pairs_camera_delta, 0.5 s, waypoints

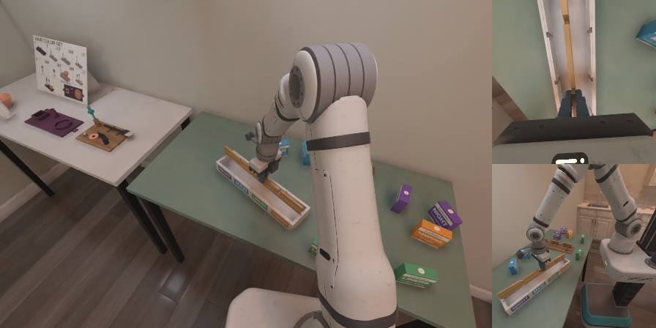R 63 52 865, -3 66 75, 72 -51 47, 7. Base. Camera 1588, 0 -67 -74

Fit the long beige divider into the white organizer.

position x=+2 y=+7 z=+7 rotation rx=+0.1 ry=+0.4 rz=+0.4 grip=-7 | base forward=+0 left=+0 turn_left=+0.0
